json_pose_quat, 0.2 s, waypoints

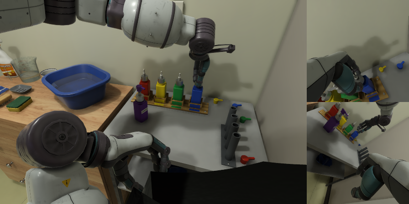R 377 -19 911, 0 -39 -92, 95 -29 12, 50, tips 22 23 154, 30 93 155, 6 93 154. L 874 -17 944, 1 1 -100, -97 -26 -1, 24, tips 21 -34 153, 30 -81 155, 5 -77 154. Base. Camera 163 -145 1306, 74 37 -57, 44 -90 -2
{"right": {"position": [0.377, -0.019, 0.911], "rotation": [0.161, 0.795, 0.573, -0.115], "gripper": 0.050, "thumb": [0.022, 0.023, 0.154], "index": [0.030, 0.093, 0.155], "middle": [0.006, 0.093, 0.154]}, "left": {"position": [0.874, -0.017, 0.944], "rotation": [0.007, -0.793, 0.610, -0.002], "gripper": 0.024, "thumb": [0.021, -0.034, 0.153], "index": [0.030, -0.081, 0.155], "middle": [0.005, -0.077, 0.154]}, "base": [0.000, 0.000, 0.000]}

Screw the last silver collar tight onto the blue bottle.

{"right": {"index": [0.030, 0.092, 0.155], "middle": [0.006, 0.094, 0.154]}, "left": {"rotation": [0.007, -0.697, 0.717, -0.003], "gripper": 0.010, "thumb": [0.022, -0.044, 0.151], "index": [0.030, -0.073, 0.153], "middle": [0.006, -0.075, 0.154]}}
